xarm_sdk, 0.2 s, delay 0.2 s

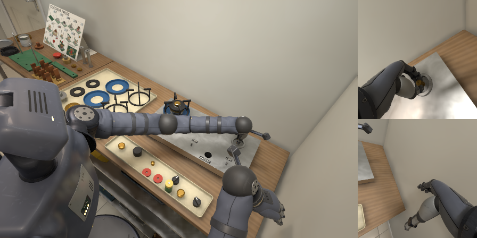R 608 -59 273, 0 0 -100, 100 0 0, 96, tips 15 -12 123, 21 106 124, 4 106 125, -13 107 122, -28 104 102. L 733 355 86, 0 0 -100, -51 -86 0, 11, tips 16 -33 124, 24 -60 126, 6 -59 125, -10 -41 65, -21 -40 59. Base. Camera 323 -286 871, 10 70 -71, 99 -6 9
right.set_servo_cartesian([607.7, -58.7, 273.0, -179.9, 0.0, 90.0])
right.set_gripper_position(850)
right.move_thumb(15.0, -12.0, 123.1)
right.move_index(21.1, 105.6, 124.2)
right.move_middle(4.0, 106.3, 125.3)
right.move_ring(-12.5, 106.7, 121.6)
right.move_little(-28.1, 104.4, 102.2)
left.set_servo_cartesian([733.3, 354.7, 86.0, -179.8, 0.1, -30.3])
left.set_gripper_position(99)
left.move_thumb(15.7, -33.1, 124.1)
left.move_index(23.8, -59.7, 125.8)
left.move_middle(6.2, -59.0, 125.3)
left.move_ring(-9.7, -40.7, 65.4)
left.move_little(-21.5, -39.6, 59.0)
base.move(0.0, 0.0, 0.0)

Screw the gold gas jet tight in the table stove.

right.set_servo_cartesian([607.5, -58.7, 273.1, -179.9, 0.0, 90.0])
left.set_servo_cartesian([732.9, 354.7, 85.4, -180.2, -0.1, -76.7])
left.set_gripper_position(0)
left.move_thumb(15.9, -47.6, 119.6)
left.move_index(22.3, -49.5, 123.1)
left.move_middle(6.3, -52.9, 122.4)
left.move_ring(-9.7, -40.7, 60.3)
left.move_little(-20.3, -39.6, 55.6)
